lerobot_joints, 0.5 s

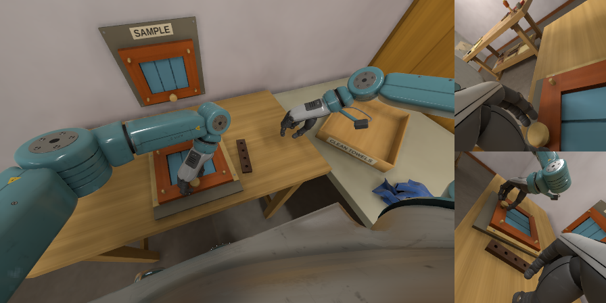R joints 67 87 -78 109 124 -47 -64, 390 -338 986, 5 13 -99, 41 90 14, 13, tips 15 27 125, 15 67 126, 6 43 74. L joints 79 -7 -97 70 -86 113 30, 360 3 922, 0 0 -100, 62 -79 0, 42, tips 15 -18 124, 24 -75 125, 7 -75 125. Torso joints 357. Base. Camera 120 -24 1402, 54 -19 -82, -33 -94 0
{"right_j1.pos": 67.0, "right_j2.pos": 87.3, "right_j3.pos": -78.4, "right_j4.pos": 109.2, "right_j5.pos": 124.4, "right_j6.pos": -46.8, "right_j7.pos": -64.1, "right_grip.pos": 13, "right_thumb_x.pos": 15.2, "right_thumb_y.pos": 27.4, "right_thumb_z.pos": 124.6, "right_index_x.pos": 15.4, "right_index_y.pos": 66.5, "right_index_z.pos": 125.9, "right_middle_x.pos": 6.1, "right_middle_y.pos": 43.5, "right_middle_z.pos": 73.9, "left_j1.pos": 78.9, "left_j2.pos": -7.2, "left_j3.pos": -96.7, "left_j4.pos": 69.9, "left_j5.pos": -86.2, "left_j6.pos": 113.2, "left_j7.pos": 29.8, "left_grip.pos": 44, "left_thumb_x.pos": 15.0, "left_thumb_y.pos": -18.0, "left_thumb_z.pos": 124.3, "left_index_x.pos": 24.0, "left_index_y.pos": -75.0, "left_index_z.pos": 125.0, "left_middle_x.pos": 6.6, "left_middle_y.pos": -75.1, "left_middle_z.pos": 124.9, "t1.pos": 356.6, "forward.pos": 0.0, "left.pos": 0.0, "turn_left.pos": 0.0}

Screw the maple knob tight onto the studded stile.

{"right_j1.pos": 66.9, "right_j2.pos": 87.2, "right_j3.pos": -78.6, "right_j4.pos": 109.1, "right_j5.pos": 124.5, "right_j6.pos": -46.6, "right_j7.pos": -64.3, "right_grip.pos": 14, "right_thumb_x.pos": 15.1, "right_thumb_y.pos": 27.2, "right_thumb_z.pos": 124.6, "right_index_x.pos": 14.7, "right_index_y.pos": 67.1, "right_index_z.pos": 125.8, "right_middle_x.pos": 5.7, "right_middle_y.pos": 43.2, "right_middle_z.pos": 73.4, "left_j1.pos": 75.6, "left_j2.pos": 6.4, "left_j3.pos": -89.0, "left_j4.pos": 73.5, "left_j5.pos": -72.6, "left_j6.pos": 93.6, "left_j7.pos": 74.4, "left_grip.pos": 44, "left_thumb_x.pos": 15.1, "left_thumb_y.pos": -18.1, "left_thumb_z.pos": 124.3, "left_index_x.pos": 23.9, "left_index_y.pos": -75.1, "left_index_z.pos": 125.0, "left_middle_x.pos": 6.7, "left_middle_y.pos": -75.2, "left_middle_z.pos": 124.8, "t1.pos": 358.2, "forward.pos": 0.0, "left.pos": -0.1, "turn_left.pos": 0.0}
